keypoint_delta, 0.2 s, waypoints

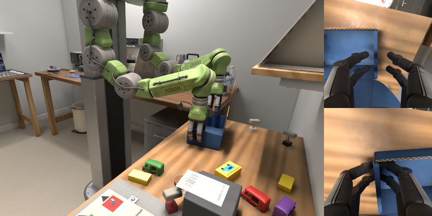R 155 380 699, 1 100 3, 42 -3 91, 3, tips 18 -12 145, 18 7 145, -18 8 145, -18 -10 146. L 268 331 884, 1 100 0, 40 0 92, 40, tips 19 28 147, 18 -28 147, -18 -27 147, -18 28 147. Base. Camera 1199, 1 34 94, 100 -3 0

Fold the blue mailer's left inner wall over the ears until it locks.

R500500500502500504498500496t500524486i500470482m501470483r501540470 L507492515500501505496501496t500500500i500500500m500500500r500500499 B500500500
